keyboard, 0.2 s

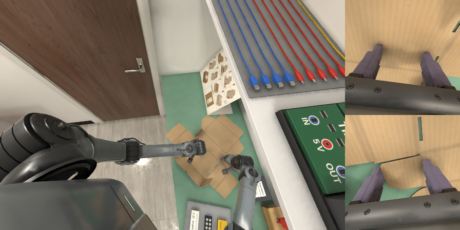R 353 954 63, -4 100 4, -68 -6 73, 71. L 172 953 158, 15 98 14, -68 0 74, 70. Base. Camera 970, 0 92 39, 100 0 0

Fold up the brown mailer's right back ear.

R> r9 x1 L> x1
